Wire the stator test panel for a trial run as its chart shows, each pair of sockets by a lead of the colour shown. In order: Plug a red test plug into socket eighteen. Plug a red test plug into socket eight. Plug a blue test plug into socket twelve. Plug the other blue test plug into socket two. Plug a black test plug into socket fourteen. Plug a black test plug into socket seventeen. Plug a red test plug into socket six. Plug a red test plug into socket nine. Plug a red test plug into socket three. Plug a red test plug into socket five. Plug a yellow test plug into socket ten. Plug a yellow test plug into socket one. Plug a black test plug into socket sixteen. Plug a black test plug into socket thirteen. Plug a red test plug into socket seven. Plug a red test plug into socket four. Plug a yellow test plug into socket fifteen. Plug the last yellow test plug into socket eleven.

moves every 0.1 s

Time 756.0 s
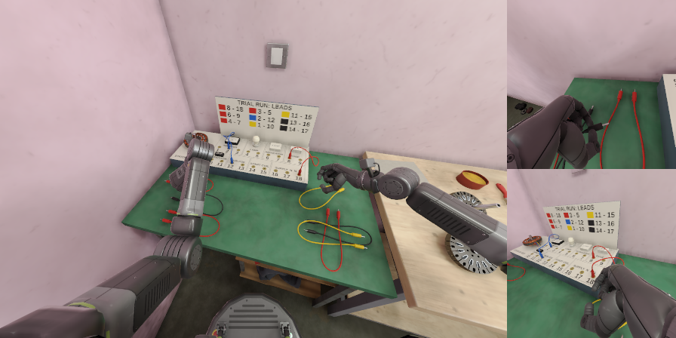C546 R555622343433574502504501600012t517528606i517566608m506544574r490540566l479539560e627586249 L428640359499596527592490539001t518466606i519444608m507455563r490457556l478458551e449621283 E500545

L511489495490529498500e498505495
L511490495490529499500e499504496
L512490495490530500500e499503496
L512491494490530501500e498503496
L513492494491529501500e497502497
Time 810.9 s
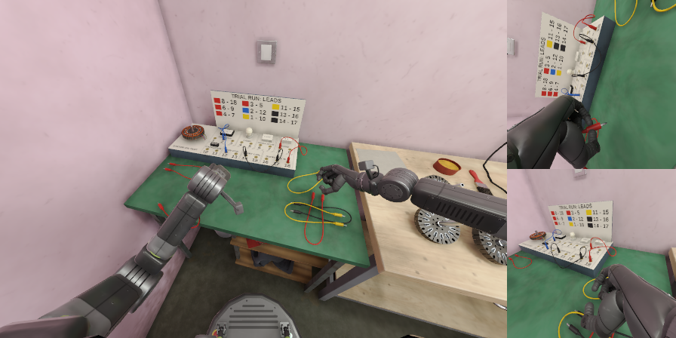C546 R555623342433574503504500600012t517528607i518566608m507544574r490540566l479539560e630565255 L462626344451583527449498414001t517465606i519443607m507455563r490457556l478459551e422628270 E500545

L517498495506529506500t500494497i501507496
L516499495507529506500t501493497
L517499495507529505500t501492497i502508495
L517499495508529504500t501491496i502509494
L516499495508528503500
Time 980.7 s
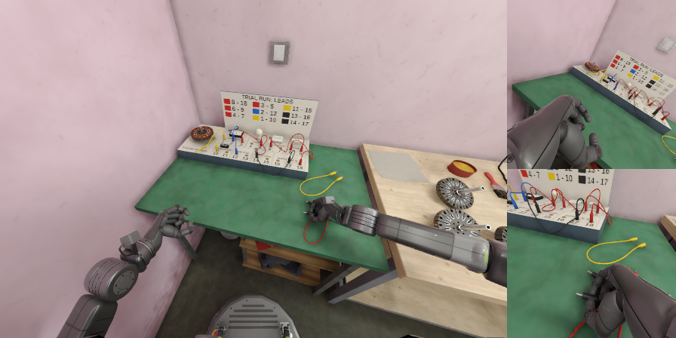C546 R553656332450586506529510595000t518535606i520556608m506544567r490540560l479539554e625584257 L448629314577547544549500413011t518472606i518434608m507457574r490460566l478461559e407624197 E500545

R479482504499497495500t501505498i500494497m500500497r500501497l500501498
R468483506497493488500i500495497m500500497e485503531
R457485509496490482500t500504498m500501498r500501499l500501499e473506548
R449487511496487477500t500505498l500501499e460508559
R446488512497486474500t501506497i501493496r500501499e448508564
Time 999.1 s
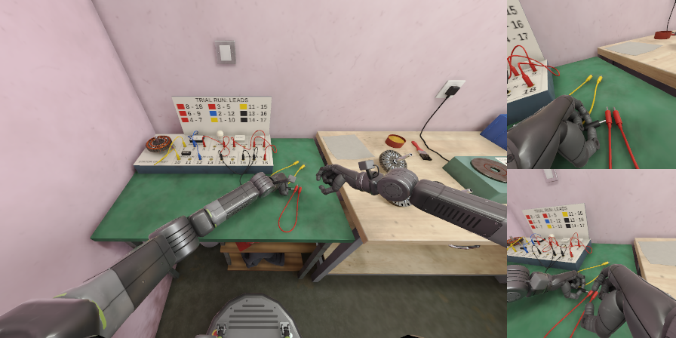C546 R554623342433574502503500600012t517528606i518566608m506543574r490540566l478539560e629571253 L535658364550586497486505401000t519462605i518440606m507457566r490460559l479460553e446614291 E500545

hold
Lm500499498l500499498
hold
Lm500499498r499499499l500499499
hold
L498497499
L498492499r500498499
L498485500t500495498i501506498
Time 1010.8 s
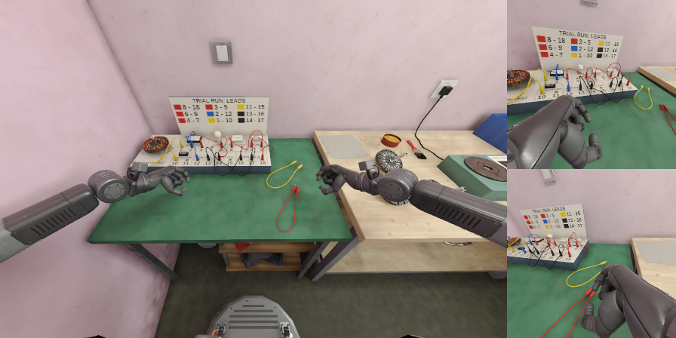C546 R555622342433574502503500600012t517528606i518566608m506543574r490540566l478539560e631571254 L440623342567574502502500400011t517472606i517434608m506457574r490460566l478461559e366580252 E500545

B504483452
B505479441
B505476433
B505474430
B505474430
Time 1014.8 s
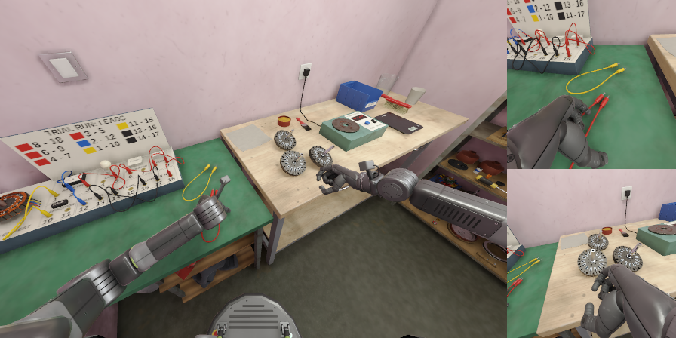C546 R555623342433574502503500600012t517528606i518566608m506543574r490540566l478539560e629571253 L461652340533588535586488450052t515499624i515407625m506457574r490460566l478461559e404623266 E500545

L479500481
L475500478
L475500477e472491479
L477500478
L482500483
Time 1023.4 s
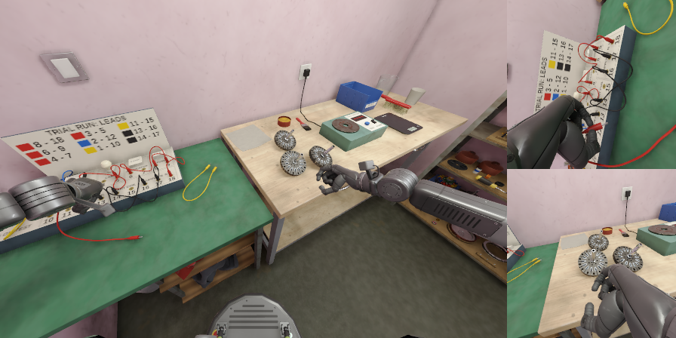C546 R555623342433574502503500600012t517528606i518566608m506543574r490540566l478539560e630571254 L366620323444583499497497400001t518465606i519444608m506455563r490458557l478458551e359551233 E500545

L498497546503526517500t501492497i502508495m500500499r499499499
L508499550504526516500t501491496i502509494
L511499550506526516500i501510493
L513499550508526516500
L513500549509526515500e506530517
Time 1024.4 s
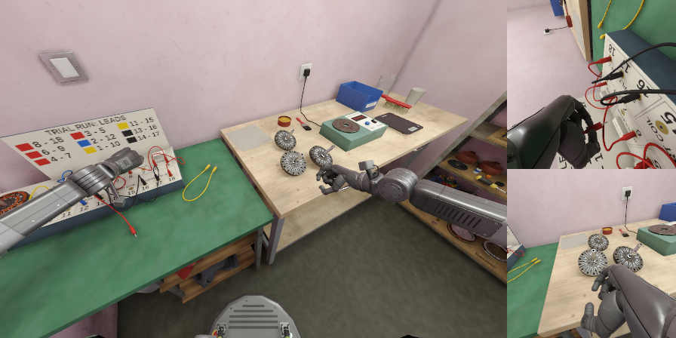C546 R555623342433574502503500600012t517528606i518566608m506543574r490540566l478539560e630571253 L373620374438545565428500431000t518465606i519444608m506455562r489457556l478458551e365582251 E500545

L493517540
L493523528
L494523515
L496518505i502509494
L498511501t500495498i501507496l500500499
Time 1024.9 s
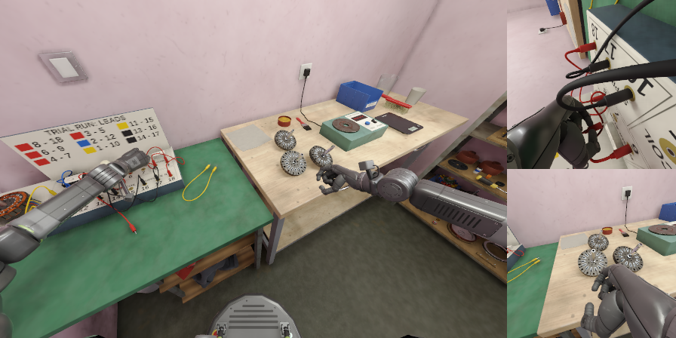C546 R555623342433574502503500600012t517528606i518566608m506543574r490540566l478539560e630571253 L370630384439544566427500432000t518465606i519444608m506455562r489457556l478458551e371589262 E500545

L500505499t500496499i501505497
L501502499t500495498m500500501l501500500
Lr500500501
hold
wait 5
L502501500500500501500
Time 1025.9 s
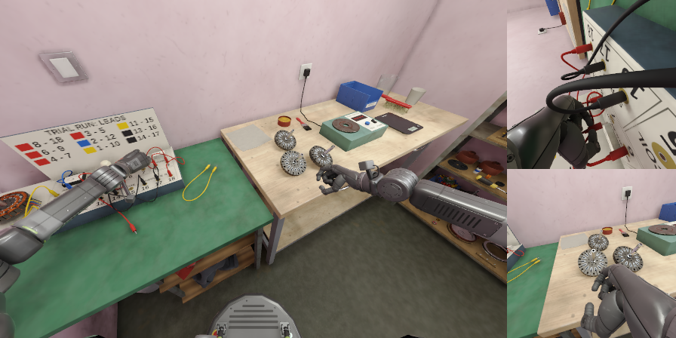C546 R555623342433574502503500600012t517528606i518566608m506543574r490540566l478539560e630571253 L370631384439544566427500432001t518465607i519444608m506455563r490457557l478458551e372590262 E500545

L503505501500500502500
L503508501500500502500
L502508500
L500505500
L501503500
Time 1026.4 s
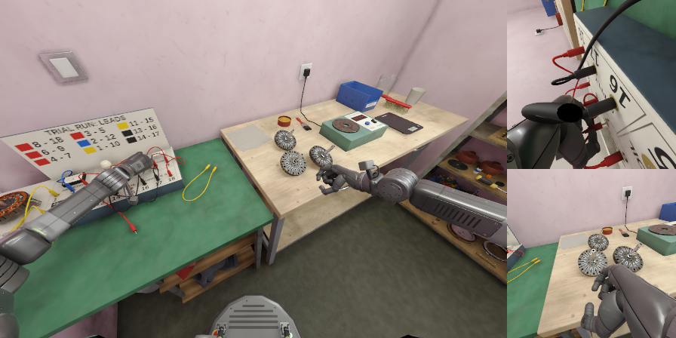C546 R555623342433574502503500600012t517528606i518566608m506543574r490540566l478539560e630571253 L371634385438543566427499432001t518465607i519444608m506455563r490457557l478458551e374593262 E500545

L501501500497500497500
L501501500494500495500t501494497i501506497
L499500500492500493500t501493497i501507497r500500499
L499500499493500493500t501495498i501505498
L499500499495500495500i501505497
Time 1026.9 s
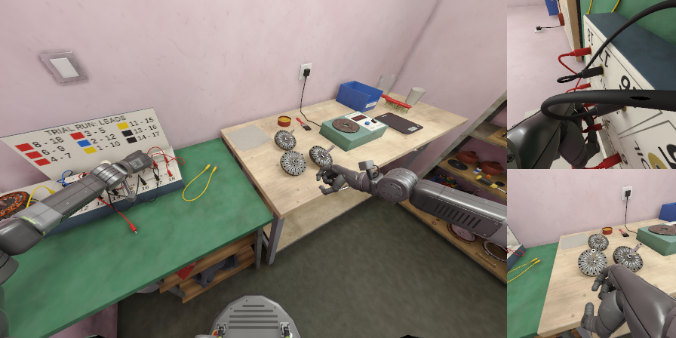C546 R555623342433574502503500600012t517528606i518566608m506543574r490540566l478539560e630571253 L371635385442553561427499432001t517465606i518444609m506455563r490457556l478458551e372586266 E500545

Li501506497
Lt501494497i501507496
Lt501493497
Lt501492496i502508495m500500499
Lt501491495i502509494
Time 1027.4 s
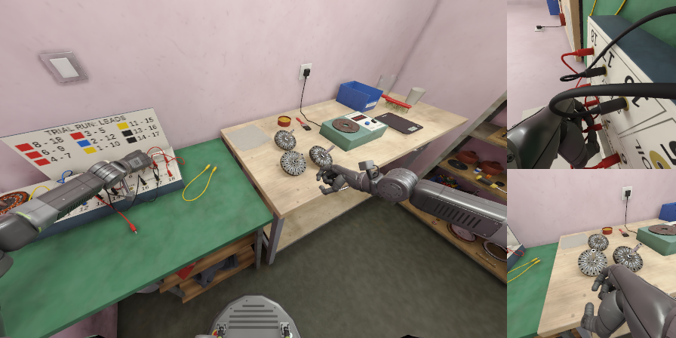C546 R555623342433574502503500600012t517528606i518566608m506543574r490540566l478539560e630571253 L371635385443556560427499432000t517465606i518444609m506455563r490457556l478458551e371584267 E500545

Lt501490495i502510494
Lt502487493i503513492m500500501
L500501500t503480488i504519487r500500501l500501501
L500504500t504475483i506523481
L500507499r500500499
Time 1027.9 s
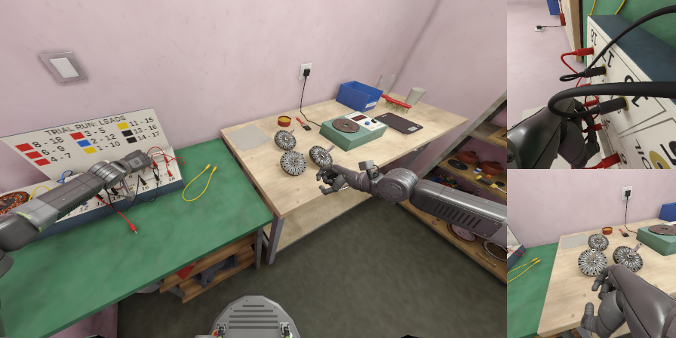C546 R555623342433574502503500600012t517528606i518566608m506543574r490540566l478539560e630571254 L371635385443555560427499432000t517465606i518444609m506455563r490457557l478459552e371584267 E500545

L499511498i506524481m500500499r500500499l500499499
L499513498t504475482
L498517497499500500500
L498520497
L497522497
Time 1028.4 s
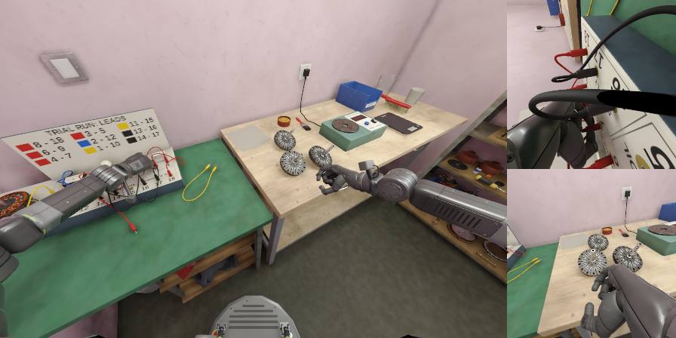C546 R554623342433574502503500600012t517528606i518566608m506543574r490540566l478539560e629571254 L370639385443555561427500432000t515464606i518443609m506455563r490457556l478458551e372586267 E500545

L497522498
L497524497
Li506526479
hold
hold
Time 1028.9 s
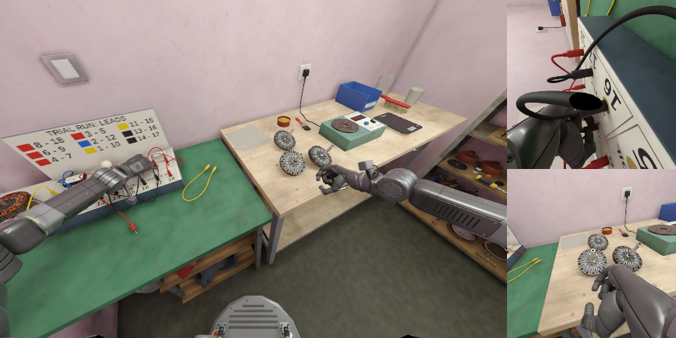C546 R554623343433574503503500600012t517528606i518566608m506543574r490540566l478539560e629571255 L369640385444555562426501432000t512463605i518442610m506455563r490457556l478458551e372587268 E500545

hold
L500507500
L501497502t509477485
L502494502t508483490i505520485m500500503r500501502l501501502
L501495502t506495497i502506493m500502507r500501504l500501503
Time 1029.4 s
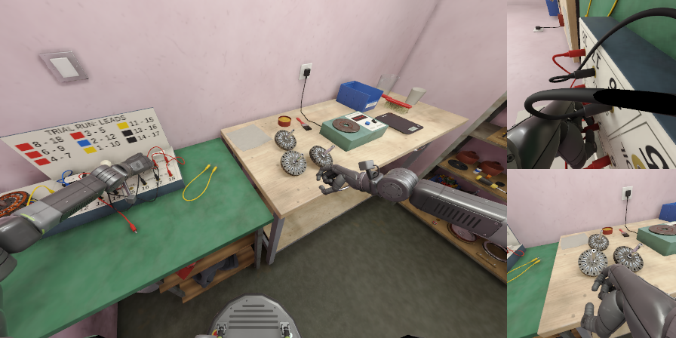C546 R555623342433574502503500600012t517528606i518566608m506543574r490540566l478539560e630571253 L371639384444556561426499432000t514463606i518443610m506456564r490458557l478459552e372585266 E500545

Lt504505502i499495498m500500508r500503507l501502507
Lt503507502i499493498m500500506r500502507l500501504
Lt502507502m500500505
Lt501503500i499493500l500500502
Lt500500499m500500502r500500502
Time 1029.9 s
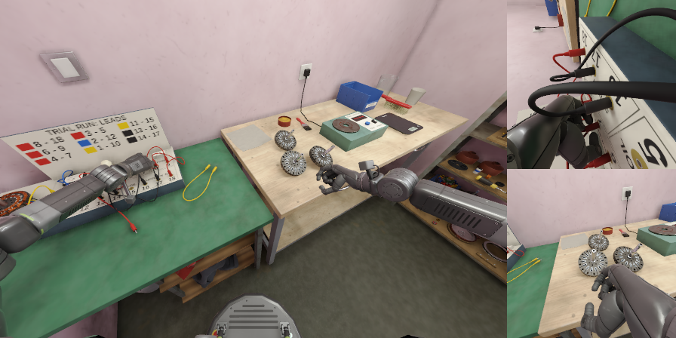C546 R555622342433574502503500600012t517528606i518566608m506543574r490540566l478539560e630571254 L370639384443556560426498432007t518470607i518439607m506457574r490460565l478460558e372585267 E500545

L503497503t500501499i499492500
L507494500t499502500i498491501
L511490496500500499500i498491501
L515484489496499495500t499504500i498490501l501501501
L518478481490499491500i498492501
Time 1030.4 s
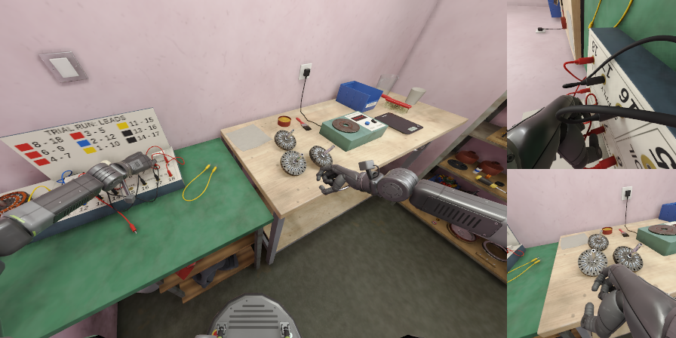C546 R555623342433574502503500600012t517528606i518566608m506543574r490540566l478539560e630571253 L374635380445560558427499432016t517473607i517428607m506457574r490460566l479461559e370583264 E500545

L518473469484498485500t499506500i498492500
L517473457480498481500t500505500i500498500
L513480447478498479500t500506500
L509489443478499478500t500505500i500501500
L504499442478499477500t499505500i500499500
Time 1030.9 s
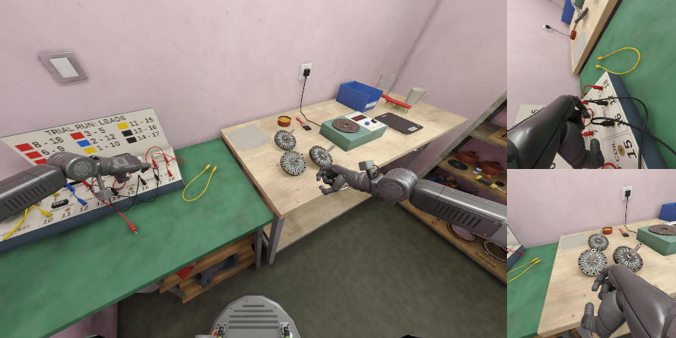C546 R555623342433574502503500600012t517528606i518566608m506543574r490540566l478539560e630571253 L381628357469590531428499430026t517481607i516424608m506457574r490460566l479461559e363569254 E500545

L502505443478498477500t499500500i500502500
L500513444478498478500t500499500i500502500
L499520446478498478500t500497500
L498529451478499477500i500502499
L498535457478499477500t501491498i502509497m500500498r500500498l500500498
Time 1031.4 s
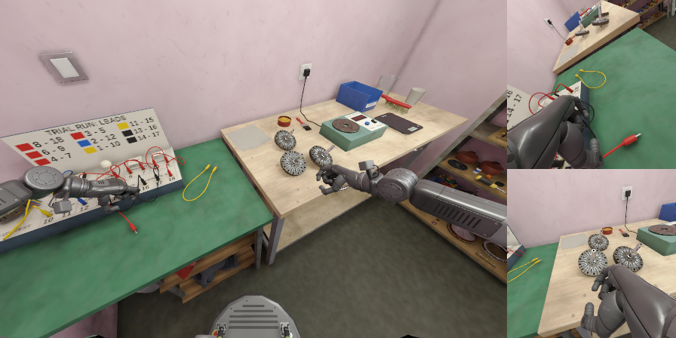C546 R555623342433574502503500600012t517528606i518566608m506543574r490540566l478539560e630571254 L383638329505600495430500429023t516480606i517427607m506457574r490460566l479461559e360565244 E500545

L498538468478498477500t501497500i501505500m500500501r500499500l500500501
L499537479479498478500i500504501m500500501l500500501
L499530490483498481500t500500501i500502502r500500501l500500501
L500521496487499486500t500498500e511523528
L500511499492500492500t500496500i500502500
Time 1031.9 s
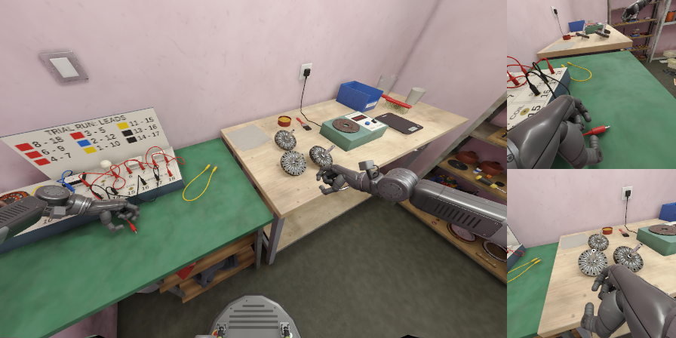C546 R555623342433574502503500600012t517528606i518566608m506543574r490540566l478539560e630571253 L383652320536587467432501427015t517475606i518434608m506457574r490460566l479461560e364576253 E500545

L501505499t500497499i500504499m500500499r500500499
Lt501492497i502509496m500500497r500500497l500500498
Lt500501500i500501500m499500500r500500499l501500500
Lt500501501i499497501m500500501r500500501
Li499495502m500500502
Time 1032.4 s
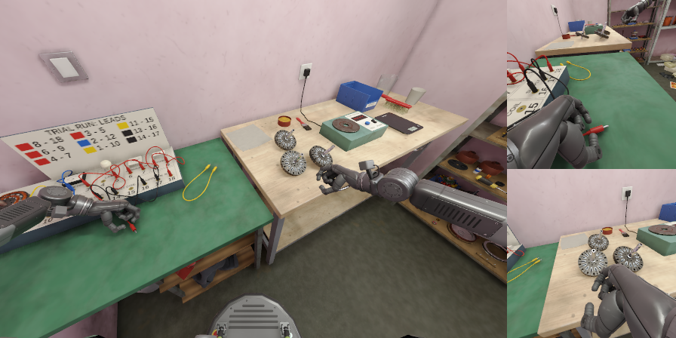C546 R555622342433574502503500600012t517528606i518566608m506543574r490540566l478539560e630571253 L383653320537586466431500427011t517472606i518436607m506457574r490460566l479461559e365578256 E500545

Ll500500501
L501502500500499500500
L502508498500498500500
L502512497500497500500
L502511498
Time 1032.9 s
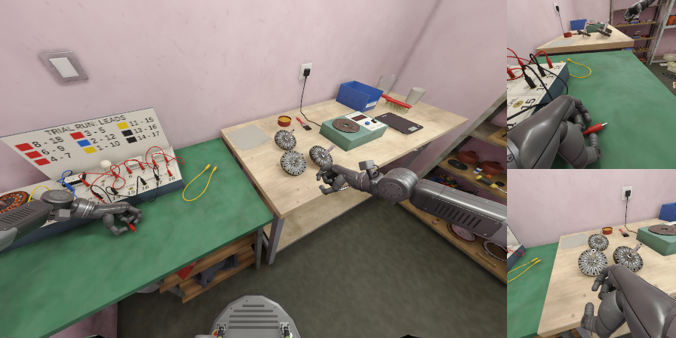C546 R555622342433574502503500600012t517528606i518566608m506543574r490540566l478539560e630571253 L384656320538587467433500425011t517472606i518435608m506457574r490460566l479461560e365579255 E500545

L501507500t500495500i500505500
L501504500
Li500505500
L501501499t500498500i500505500
L500502500i501505500
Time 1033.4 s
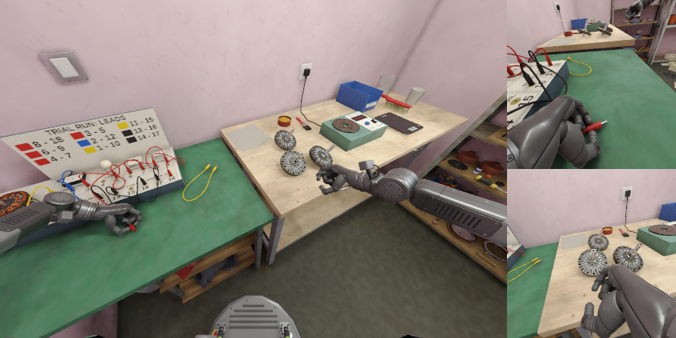C546 R555622342433574502503500600012t517528606i518566608m506543574r490540566l478539560e630571254 L384658320538587467434500425003t518467606i518441608m506457574r490460566l479461560e366580256 E500545

L500502500t500498500i501505500
Lt500501500i500501500
L501502499t500497498i501504498m500500499r500500499l500500499
Lt500493497i501507496m500500497r500500497l500500497
L500502499t500490496i501509495l501500497
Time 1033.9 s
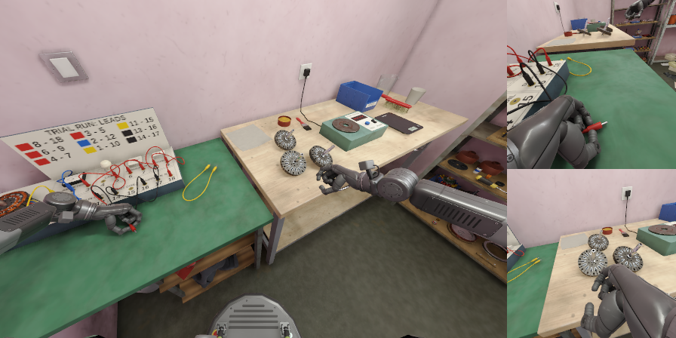C546 R555622342433574502503500600012t517528606i518566608m506543574r490540566l478539560e630571254 L384658320538587467434500425001t518466605i519444607m506457572r490460564l479461558e366580256 E500545

Lm500500497r500500497
Lm500500497r500500497l501499497
L500500499m500500497r500500497
L499496499i502509496m500500497r500500497l500500498
L498491498m500500497r500500497l500500498
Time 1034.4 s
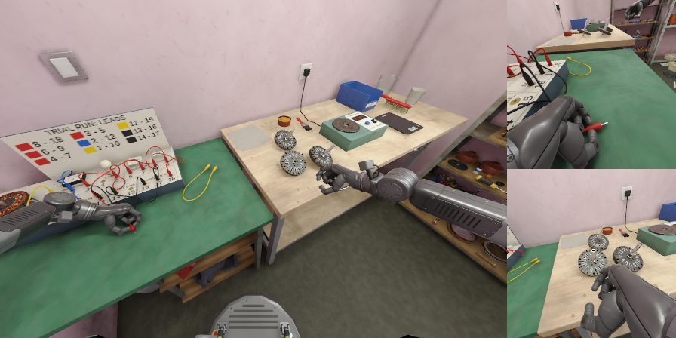C546 R555622342433574502503500600012t517528606i518566608m506543574r490540566l478539560e630571253 L384657319538587467434500425000t517465606i519444608m506456568r490460560l479460555e366580256 E500545

L495485497i502508496m500500497l500500498
L490481493502500502500t500495498i500506497m500500497r500499497l500499498
L482478487506501507500t501496499i500505498m500500497l500499498
L474477480510501512500m500499498
L465477476513501515500r499498499l500499499
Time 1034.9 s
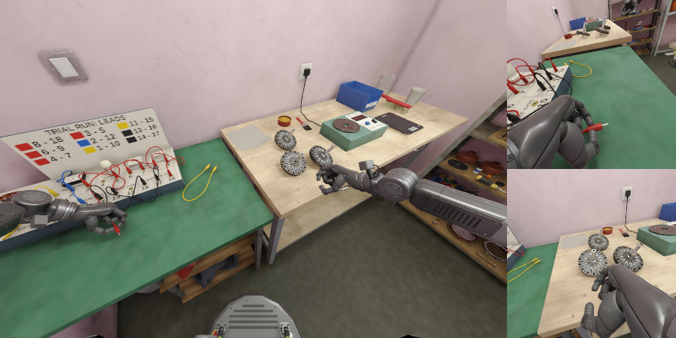C546 R555622342433574502503500600012t517528606i518566608m506543574r490540566l478539560e630571253 L375648314527593475433500426001t517466606i519444608m506456563r490459557l479459552e361571247 E500545

L460475475515501516500t501495498
L457473478516502517500
L458469485515502517500
L460465495515501517500
L465461507515501516500
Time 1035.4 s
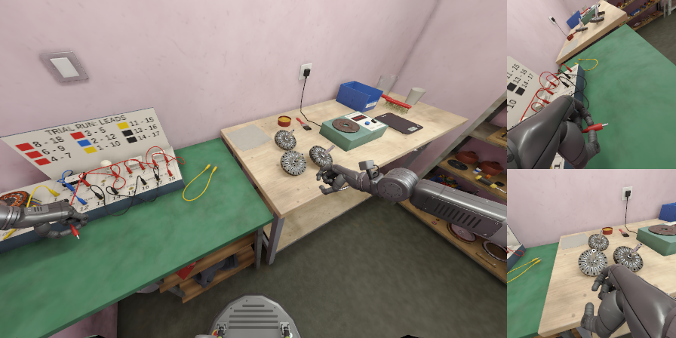C546 R555622342433574502503500600012t517528606i518566608m506543574r490540566l478539560e630571254 L353634308499600501431500427001t517466606i519444608m506456563r490458556l478458551e359554230 E500545

L472460519515501516500
L478462529516502517500
L485465538516502517500
L491472545516501517500
L497481551516501516500
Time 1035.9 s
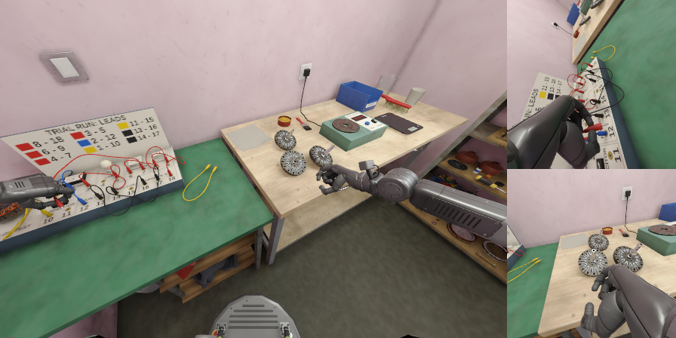C546 R555622342433574502503500600012t517528606i518566608m506543574r490540566l478539560e630571254 L343617326472592527430500429001t517466606i519444608m506456563r490458556l478458551e359551227 E500545

L502491553516501516500t501494497i501506496
L505499554517501517500t501493497i501507496
L503506553517501517500t501492496i501508495
L498510553517502516500t501491496i501509495
L491514549516502516500t501490496m500499499
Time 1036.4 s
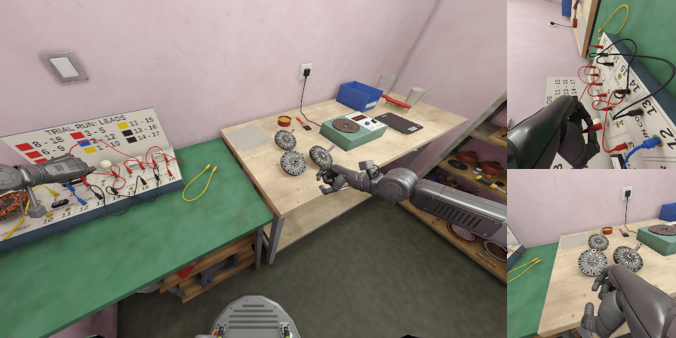C546 R555622342433574502503500600012t517528606i518566608m506543574r490540566l478539560e630571254 L342618354451570552428500431001t517466606i519445608m506455563r490458556l478458551e359561238 E500545

L486519543516502516500t501490495i502510494
L485523534516501515500r500499499
L488526522515501514500
L491526510512500511500e512545504
L493522501
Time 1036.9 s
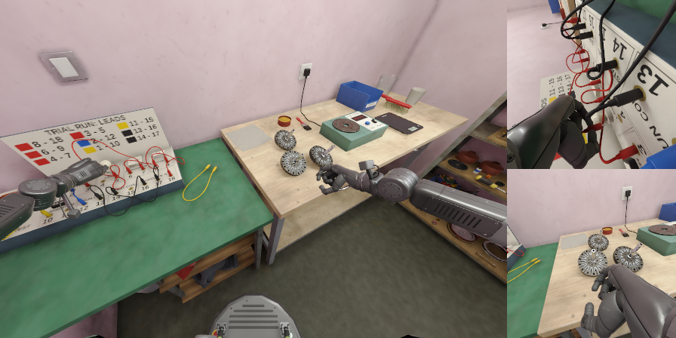C546 R555622342433574502503500600012t517528606i518566608m506543574r490540566l478539560e630571253 L336628367439544566427501432001t517465606i519445608m506455562r490457556l478458551e364581247 E500545

L497513499502499503500t501492497i501508496
L500506499t501496498i501505497
L501502500
Lm500501501
Lr500500501
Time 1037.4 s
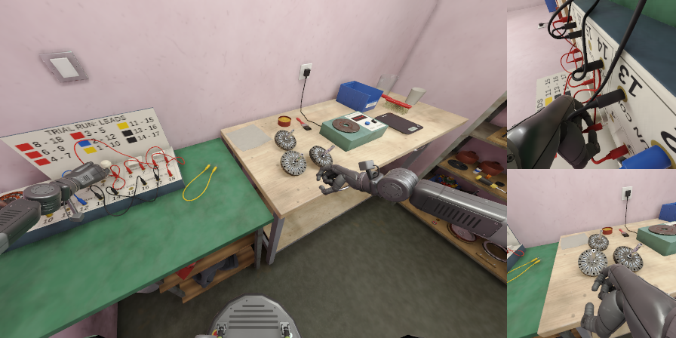C546 R555623342433574502503500600012t517528606i518566608m506543574r490540566l478539560e630571253 L335631367438542566427500432001t517466606i519445608m506455563r490457556l478458551e365585248 E500545

L501499499
hold
hold
hold
hold
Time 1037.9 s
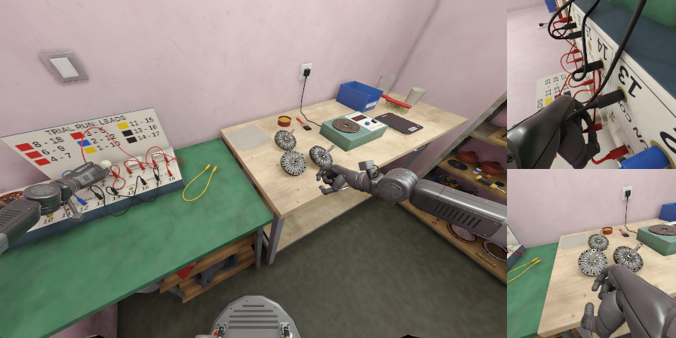C546 R555623342433574502503500600012t517528606i518566608m506543574r490540566l478539560e630571253 L335631366438543566427500432001t517466606i519445608m506456563r490457557l478458551e365585248 E500545

L502500501499501498500
L503502501497501495500
L504503501495500494500
L502503500495499494500
L502505500497500496500
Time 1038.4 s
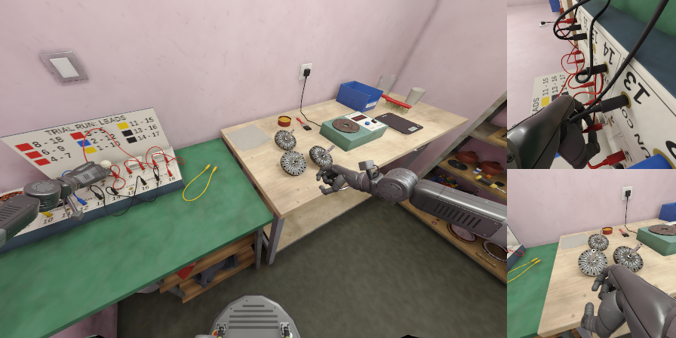C546 R555623342433574502503500600012t517528606i518566608m506543574r490540566l478539560e630571253 L336633367442551563427501432001t517466606i519445608m506456563r490457557l478458551e365583250 E500545

L501507499
L501506499
hold
L501501500t501495498i501506497
Lt501494498i501507497r500500499
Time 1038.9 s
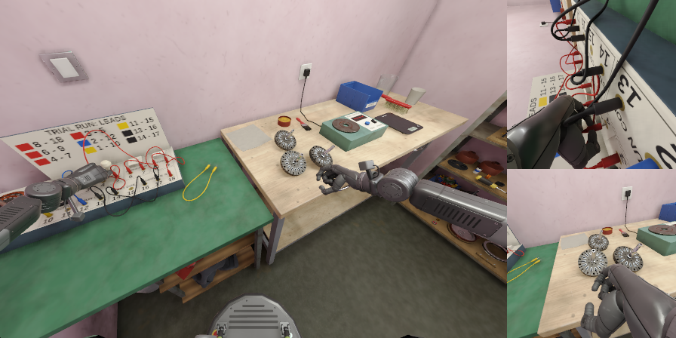C546 R555623342433574502503500600012t517528606i518566608m506543574r490540566l478539560e630571254 L336635367443552563427502432001t517466606i519444608m506456563r490457557l478458551e366584251 E500545

Lt501493497i502507496
Lt501492496i502508495
Lt502491496i502509495m500499499
Lt502488494i502512493m500499500
L501502499t503480488i503519486m500500501r500500501l500500501
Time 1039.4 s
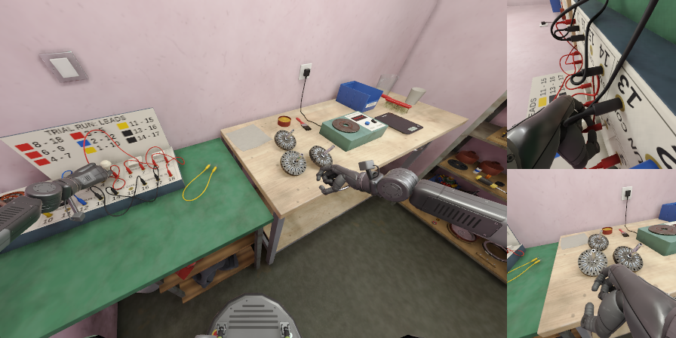C546 R555623342433574502503500600012t517528606i518566608m506543574r490540566l478539560e630571253 L336635367443552563427502432001t517465606i519445608m506455563r490457556l478458551e366584251 E500545

L501504499t504475483i505523481
L501508500m500501500r499500500
L500511499t504475483m500500499r500500499l500500499
L500513498i506524481
L499516498
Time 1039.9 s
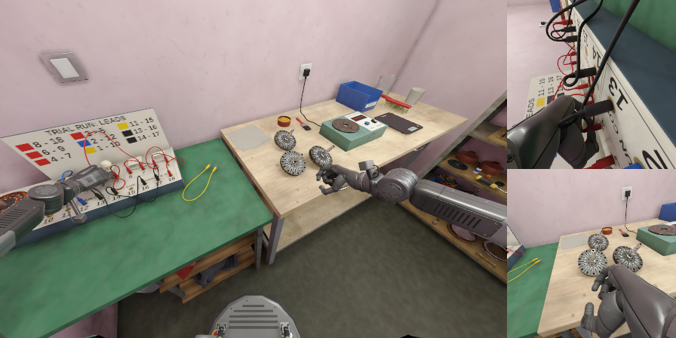C546 R554623342433574502503500600012t517528606i518566608m506543574r490540566l478539560e630571254 L336638367443552564427502432000t516464606i518444609m507455563r490457556l478458551e366587251 E500545

L498518498
L498520498
L498523498
L498525498
hold
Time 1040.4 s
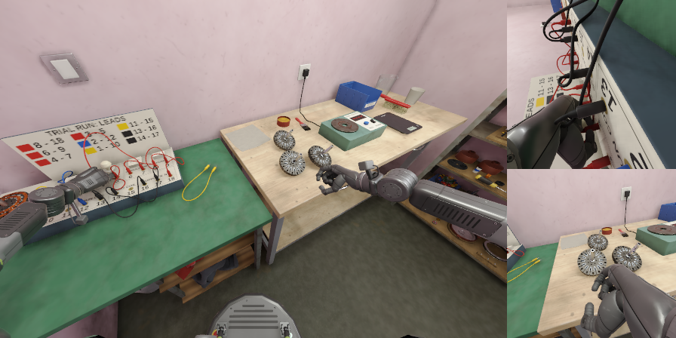C546 R554623343433574503503500600012t517528606i518566608m506543574r490540566l478539560e628571255 L334639367443551565427504432000t513463605i518443609m507455563r490457556l478458551e367591253 E500545

L498523498
hold
hold
hold
L501508501
L502497502t508477485i506526480
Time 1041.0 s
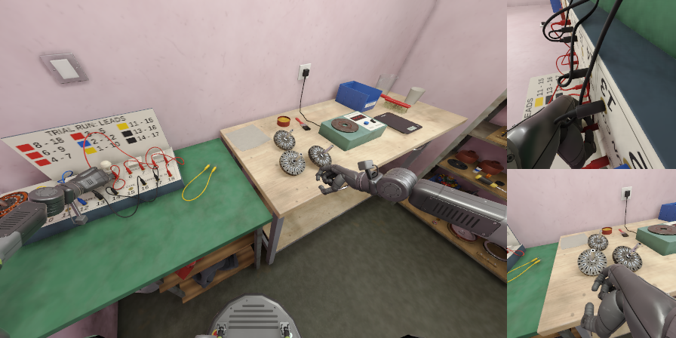C546 R554623343433574502503500600012t517528606i518566608m506543574r490540566l478539560e629571255 L335639367443552564426503432000t513463605i518443609m507455563r490457556l478458551e367590253 E500545

L502495502t507483490i504519486m500500502r500501502l501500501
Lt505495497i501505494m500502507r500501504l501502505
Lt503505502i499495498m500501507r500502508l500501505
L502497501t503506503i499493499m500500506l501502507
Lt502507503i499493500m500500502r500501505
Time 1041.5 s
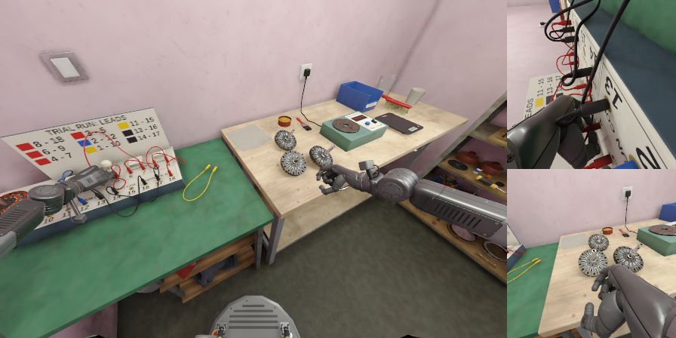C546 R555622342433574502503500600012t517528606i518566608m506543574r490540566l478539560e630571254 L336638367443552564426502432005t517468608i518440607m507456571r490460564l479461558e367587251 E500545

Lt502504500i499493500m500500502
Lt501503499m500500502l500500501
L503500501t501503498i499492501r500500501
L506497499498502499500t500504499i499491502m500500502
L510493496495504496500t499504499i498490502
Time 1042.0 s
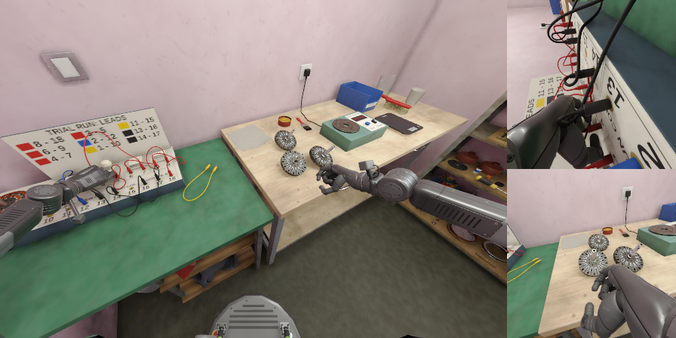C546 R555622342433574502503500600012t517528606i518566608m506543574r490540566l478539560e630571254 L337637366445553564425502434013t519474606i518434607m507457573r490460566l479461560e367587250 E500545

L513489493490503492500t499505499i499489501
L514485491484501488500t499506499i499489500
L514482489480496485500t499504500i499492500
L514479487478492484500t499504501i500498500
L518477487478488485500t499502501i500502500
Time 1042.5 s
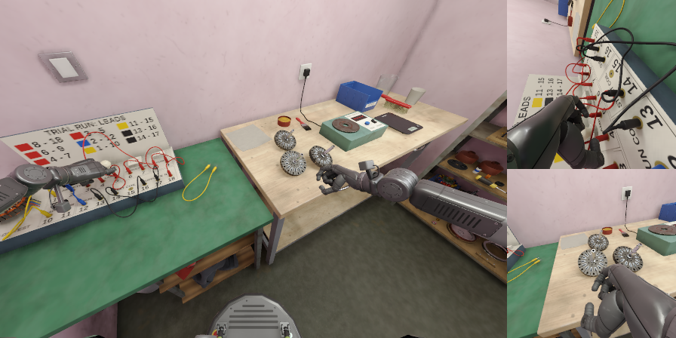C546 R555623342433574502503500600012t517528606i518566608m506543574r490540566l478539560e630571253 L344631360457580543428499431026t517481606i516423608m507457574r490460566l479461560e363573251 E500545

L521473488480486487500t499504501i499500500
L529470489483482489500i499499500
L536469490486479490500t499503501i499498500
L545471493490475492500t499503502i499497502
L552474497493473493500
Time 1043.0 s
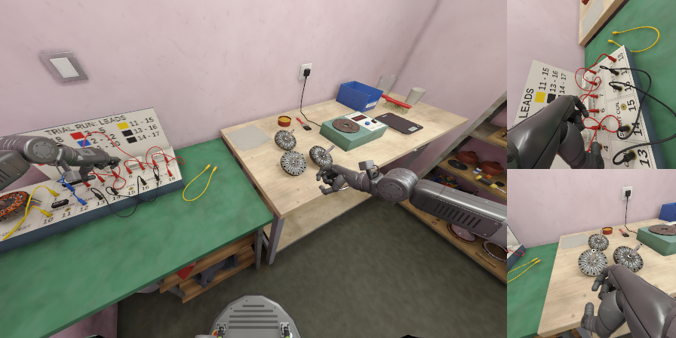C546 R555623342433574502503500600012t517528606i518566608m506543574r490540566l478539560e630571253 L361618354464593508454490412032t515485608i516421609m507457574r490460566l479461560e362566253 E500545

L558480502495471493500
L559486507497470492500
L560492512499470491500
L559496515501471491500
L559500519502471491500
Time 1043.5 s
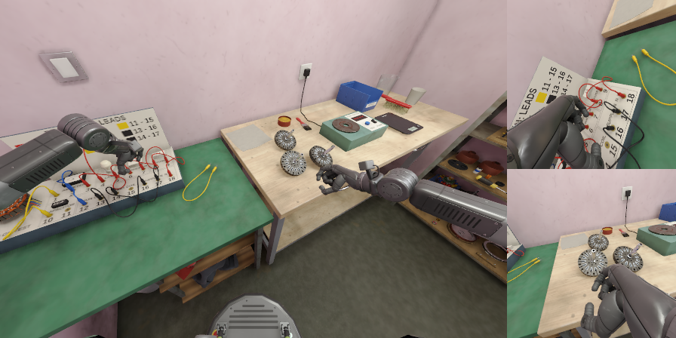C546 R555623342433574502503500600012t517528606i518566608m506543574r490540566l478539560e630571253 L391613358478597491500490400033t515486609i515420610m507457574r490460566l479461560e367569265 E500545

L557503521504471490500e525510542
L555506524506471490500e528511541
L553509525507471490500e531513539
L552514527509472490500
L551516529511472490500t501497498i501503498
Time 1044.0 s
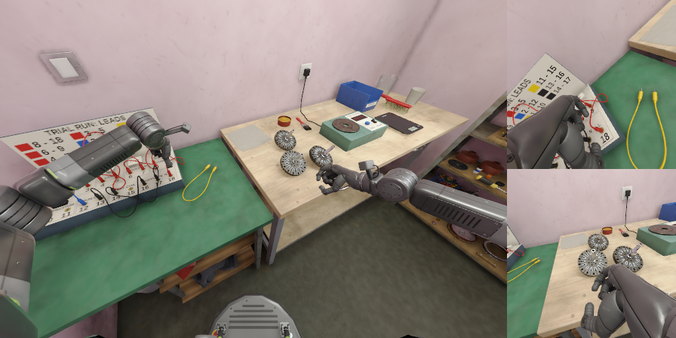C546 R555623342433574502503500600012t517528606i518566608m506543574r490540566l478539560e630571253 L418618371499600496546497411033t515486609i515420610m507457574r490460566l479461560e381575285 E500545

L549520529512472491500t501495499i501505499r500500499l500500499
L546523530513473491500t500498498i500502498r499500500l501500500
L543529529513475491500t500498500i500501500r499500500
L539533529513477491500t500491498i501508497m500500498r500500498l500500499e546522519
L534540526514478491500t500499500i500502500m500500501r501500500l500499500e546523515
